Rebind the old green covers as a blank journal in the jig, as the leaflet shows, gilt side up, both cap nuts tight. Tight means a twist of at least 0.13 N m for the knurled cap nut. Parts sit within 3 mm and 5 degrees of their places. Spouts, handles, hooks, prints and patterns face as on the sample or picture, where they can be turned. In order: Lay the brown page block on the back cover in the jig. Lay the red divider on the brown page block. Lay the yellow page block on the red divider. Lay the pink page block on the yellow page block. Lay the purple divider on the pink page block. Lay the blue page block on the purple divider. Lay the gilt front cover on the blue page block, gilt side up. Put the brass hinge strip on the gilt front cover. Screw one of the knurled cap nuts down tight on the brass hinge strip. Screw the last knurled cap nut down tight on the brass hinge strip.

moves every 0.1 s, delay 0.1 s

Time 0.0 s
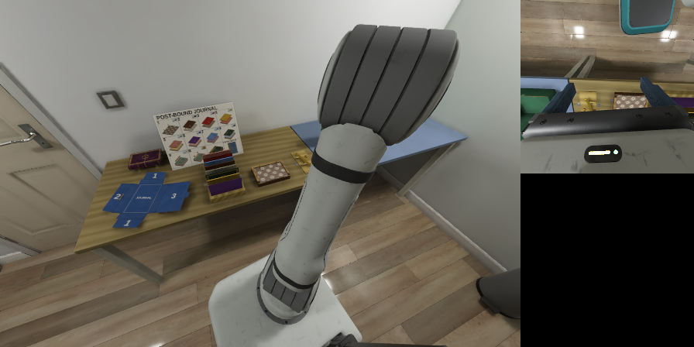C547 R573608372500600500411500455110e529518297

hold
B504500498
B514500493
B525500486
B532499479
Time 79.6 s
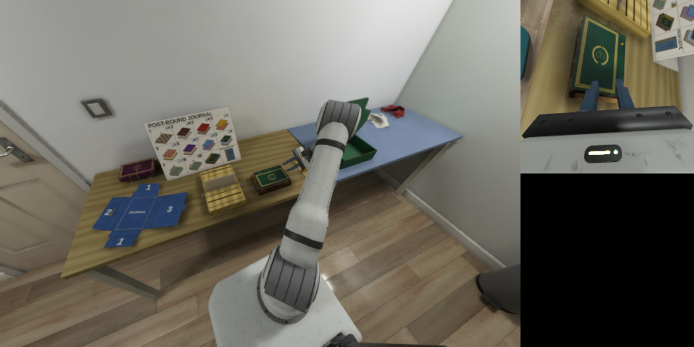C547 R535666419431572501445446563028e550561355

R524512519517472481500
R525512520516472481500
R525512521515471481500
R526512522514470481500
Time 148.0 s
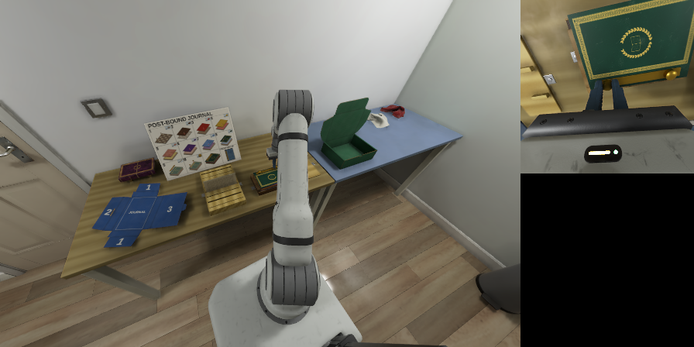C547 R522673427500600501400500493015e521554356

R500500499499561500500
R500500500500561500500
R500500500500561500500
R500500500500561500500
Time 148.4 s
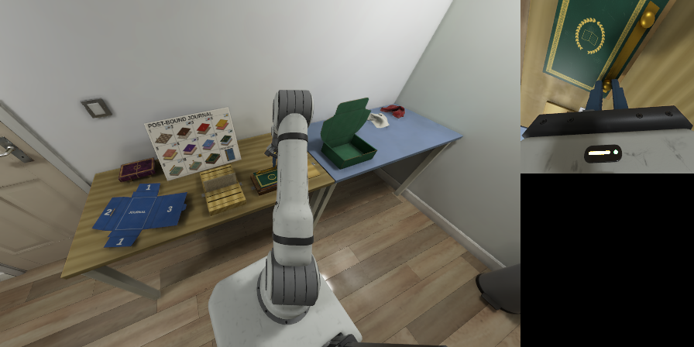C547 R522673427500600500432500574015e520554357

R500500500500561500500
R500500500500561500500
R500500500500561500500
R500500500500561500500
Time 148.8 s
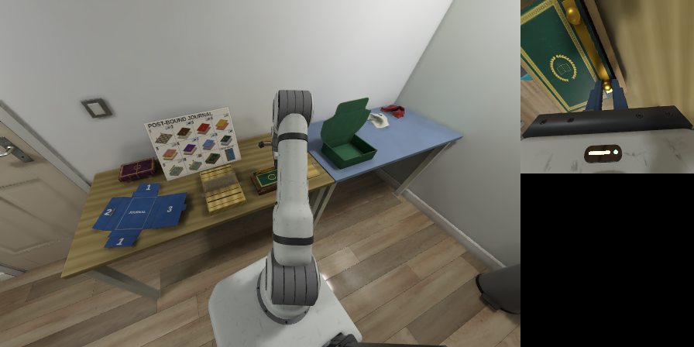C547 R522673427500600500516500599015e520554357

R500500500500561500500
R500500500500561500500
R500500500500558500500
R500500500500548500500
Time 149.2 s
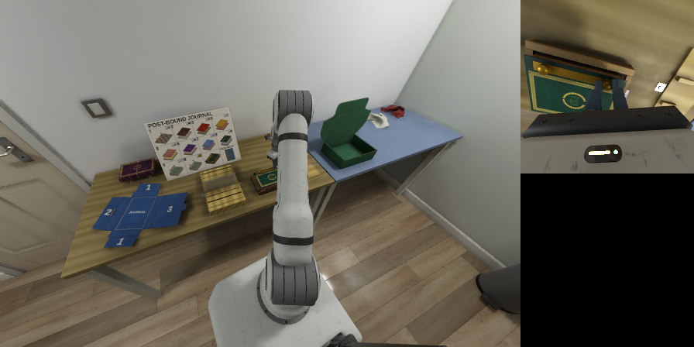C547 R522673427500600500586500551015e521554357

R500500500500535500500
R500500500500519500500
R500500500500507500500
hold
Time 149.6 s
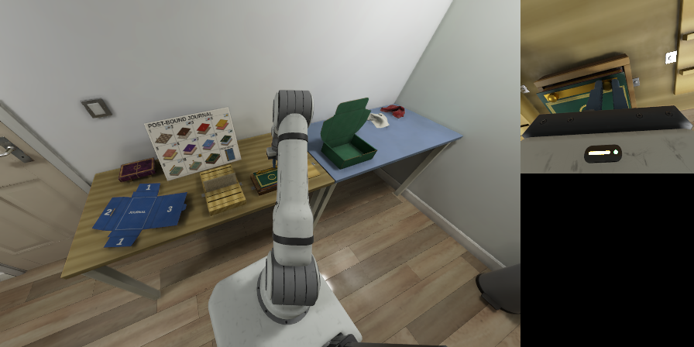C547 R522673427500600500598500520015e521554357

hold
R500500500500500500510
R500500500500500500509
hold
hold
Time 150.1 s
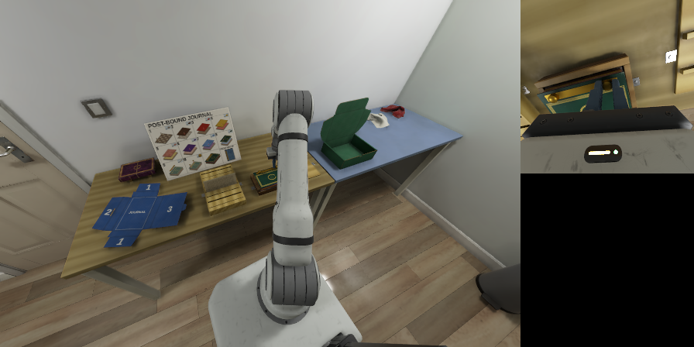C547 R522673427500600500598500519024e521554357

R500499500500498500500
R500499500500487500500
R500500500500474500500
R500500500500458500500
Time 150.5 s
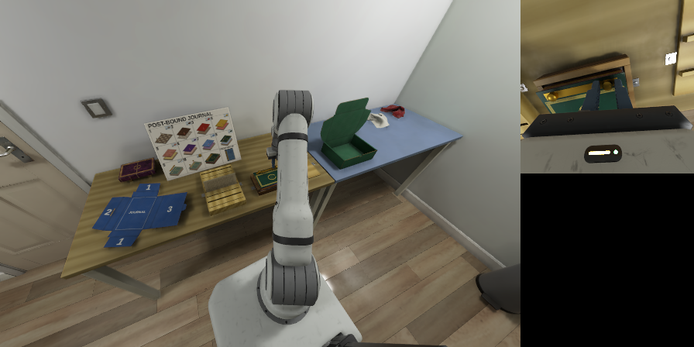C547 R522673427500600500595500532024e521554357

R500500500500446500500
R500499500500441500500
R500499499500440500500
R500500499500439500500
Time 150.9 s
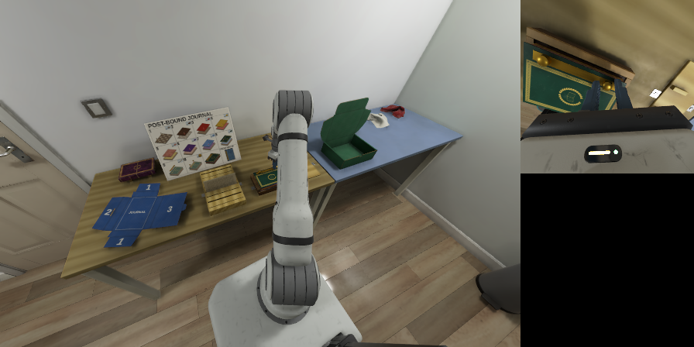C547 R522673427500600500545500589024e520554357

R500500500500439500500
R500500500500439500500
R500500499500439500500
R500500499500439500500
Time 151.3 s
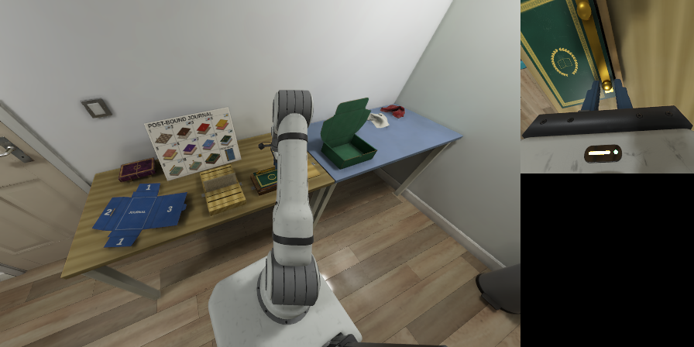C547 R522673427500600500458500591024e520554356

R500500500500439500500
R501500500500439500500
R501500499500440500500
R500499499499440500500
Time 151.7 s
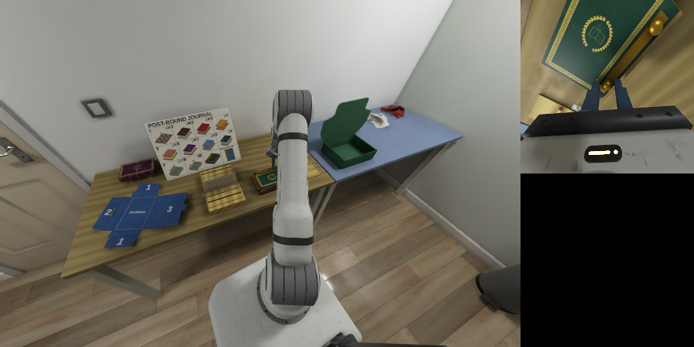C547 R522673427500600501403500523024e521554356

R500499500500439500500
R500500500500439500500
R501500500500439500500
R500500500500439500500
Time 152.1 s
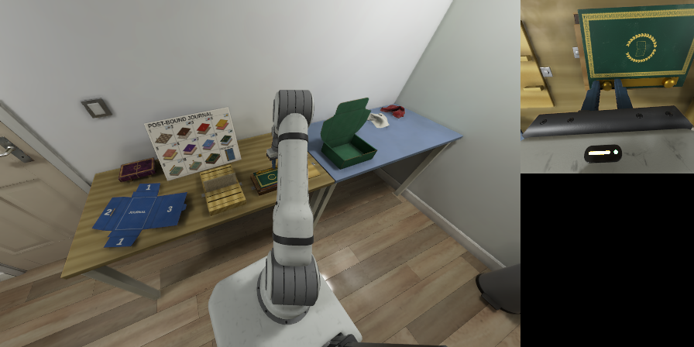C547 R522673427500600500421500439024e521554357

R500500500500439500500
R500500500500439500500
R500499501500439500500
R500499501501439500500
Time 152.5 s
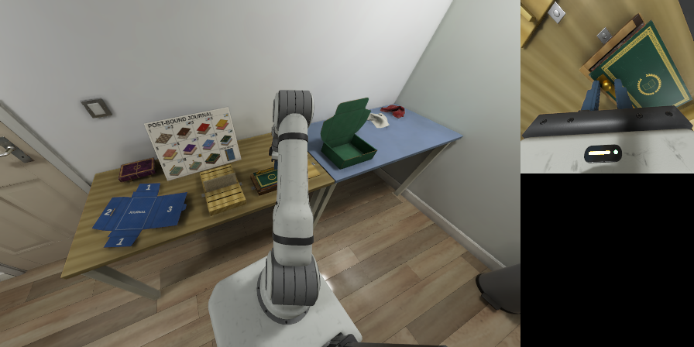C547 R522673427500600500499500400024e521554357

R500500500501440500500
R500500500500440500500
R500500500500441500500
R500500500500451500500
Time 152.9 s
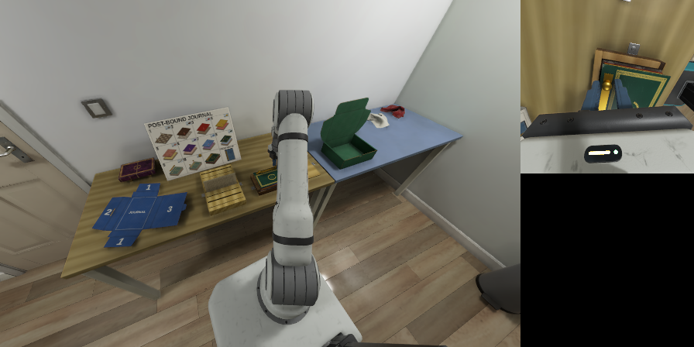C547 R522673427500600500577500436024e521554357

R500499500500465500476
R500499500500481500500
R500500500
hold
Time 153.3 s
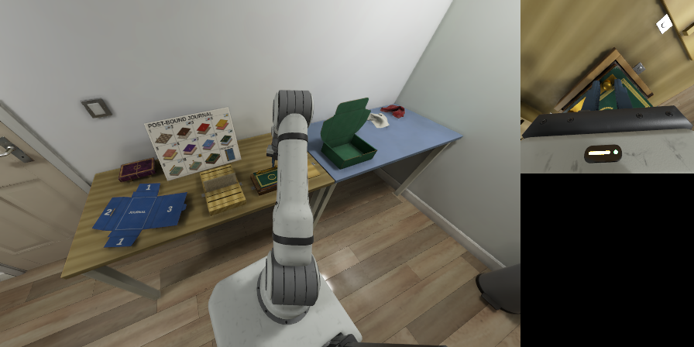C547 R522673427500600500597500474019e521554357

hold
hold
R500500500500502500500
R500500500500512500500
R500500500500526500500
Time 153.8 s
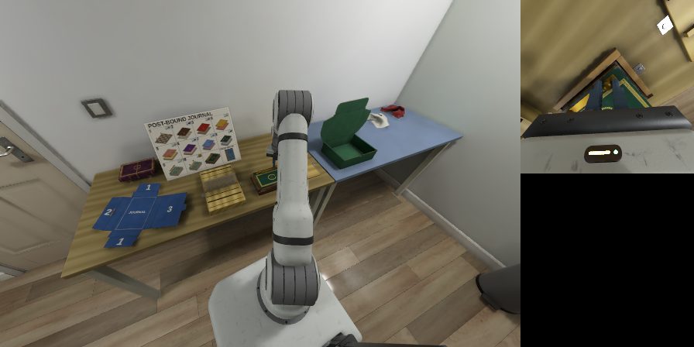C547 R522673427500600500596500472016e521554357

R500500499500542500500
R500500499500554500500
R500500499500559500500
R500500499500561500500
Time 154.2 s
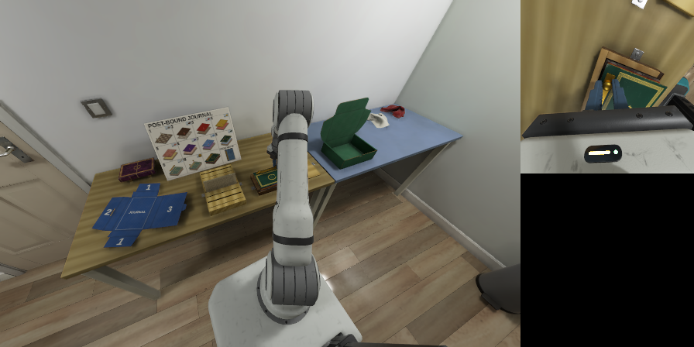C547 R522673427500600500559500419016e521554357

R500500499500561500500
R500500499500561500500
R500500499500561500500
R500500499500561500500
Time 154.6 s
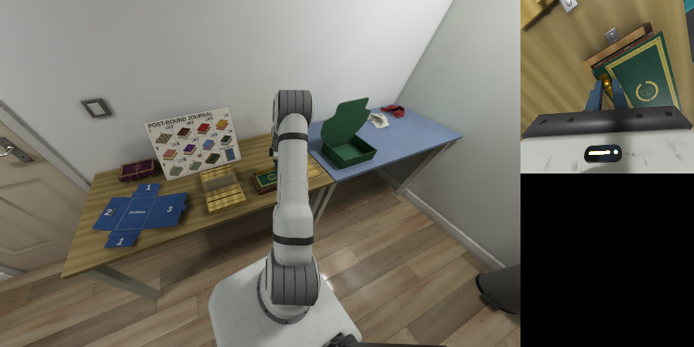C547 R522673427500600500473500404016e521554356

R500500499500561500500
R500500500500560500500
R500500500500560500500
R500500500500561500500
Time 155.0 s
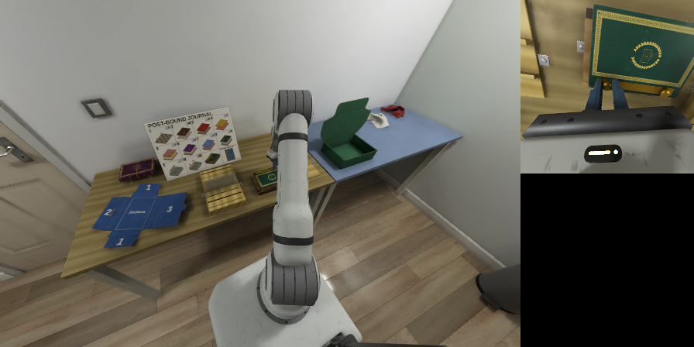C547 R522673427500600500408500460016e521554357

R500500500500561500500
R500500500500561500500
R500500500500561500500
R500500500500561500500
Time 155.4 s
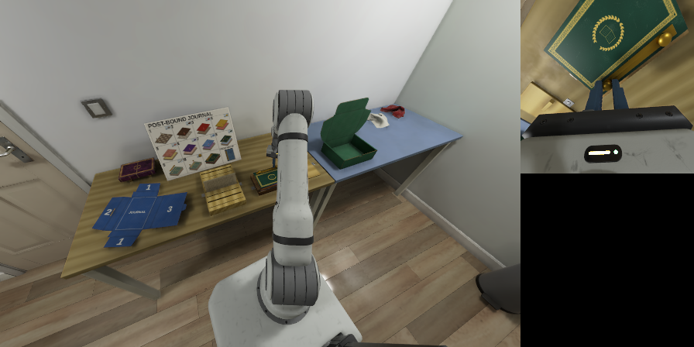C547 R522673427500600500412500547016e521554357

R500500500500561500500
R500500500500561500500
R500500500500561500500
R500500500500561500500
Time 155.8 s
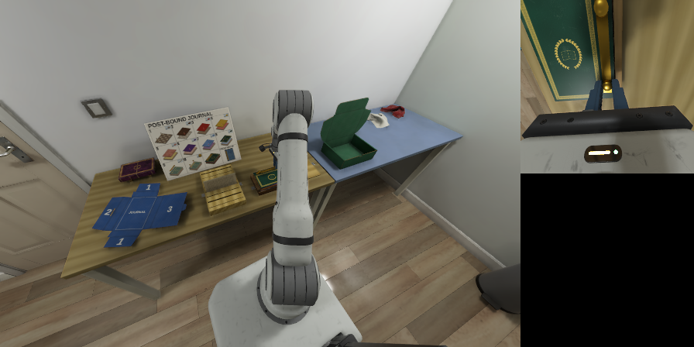C547 R522673427500600500482500598016e520554357

R500500500500561500500
R500500500500560500500
R501500500500560500500
R501500500500559500500
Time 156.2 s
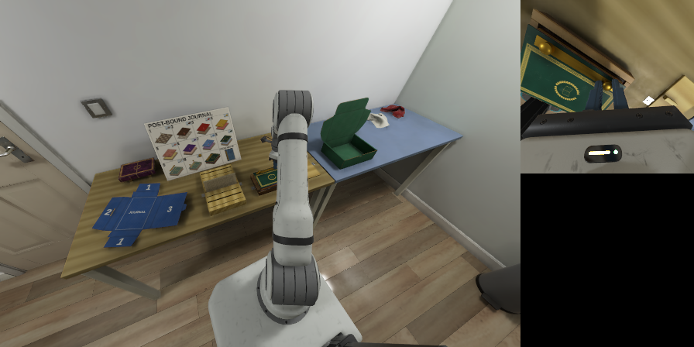C547 R522673427500600500565500576016e520554357

R501500500500549500500
R500500500500535500500
R500500500500519500500
hold
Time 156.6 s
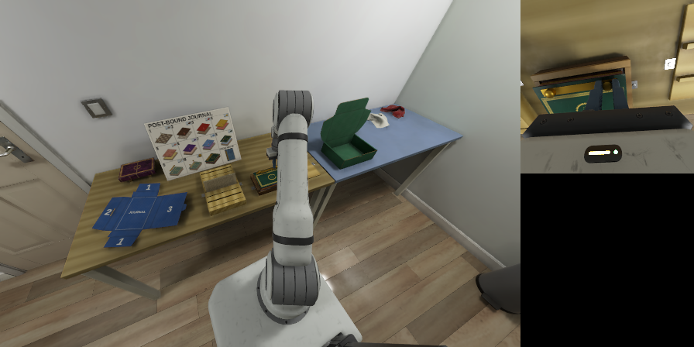C547 R522673427500600500598500522016e521554357

R500500500500501500500
hold
R500500500500500500510
R500500500500500500508
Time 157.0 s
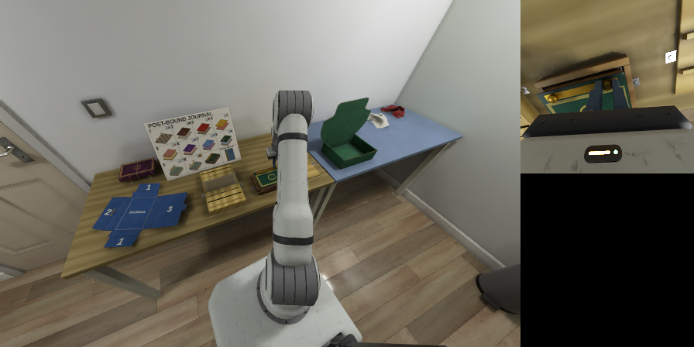C547 R522673428500600500598500520018e520554357

hold
hold
R500499499500498500500
R500500499500487500500
